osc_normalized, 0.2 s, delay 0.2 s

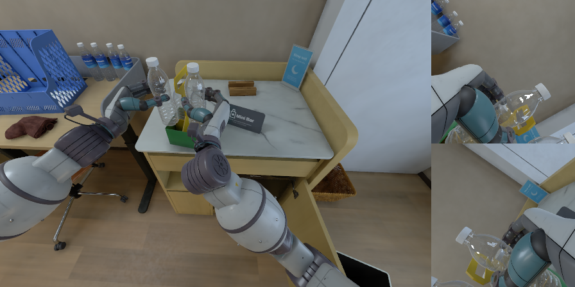R 638 84 1125, 77 63 2, 63 -78 1, 47, tips 21 22 153, 29 89 154, 6 88 154. L 657 200 1127, 45 -89 4, -89 -45 -2, 47, tips 21 -23 153, 29 -91 154, 6 -90 154. Base. Head 3 49. Camera 209 4 1402, 66 3 -75, 5 -100 0

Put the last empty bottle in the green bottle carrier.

[0.000, 0.000, 0.000, 0.000, 0.000, 0.000, 0.46, 0.000, 0.000, 0.000, 0.000, 0.000, 0.000, 0.000, 0.000, 0.000, 0.029, -0.036, -0.061, 0.018, 0.008, 0.000, 0.46, 0.000, 0.000, 0.000, 0.000, 0.000, 0.000, 0.000, 0.000, 0.000, 0.000, 0.000, 0.000, 0.000, 0.000]
